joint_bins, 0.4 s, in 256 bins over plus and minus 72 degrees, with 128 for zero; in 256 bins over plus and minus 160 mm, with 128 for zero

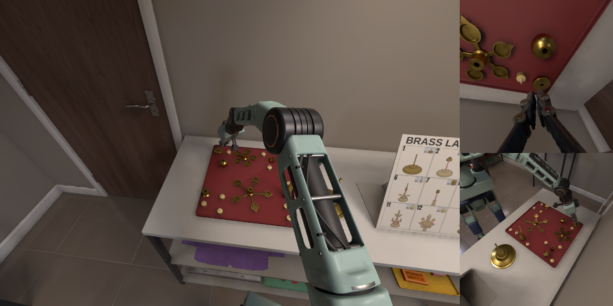R joints -29 64 10 60 2 27 -21, 655 471 80, 32 39 -87, -77 63 0, 5. Torso joints 408. Camera -5 166 727, 66 27 -70, 38 -93 0

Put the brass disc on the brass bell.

134 142 143 103 125 147 99 99 128
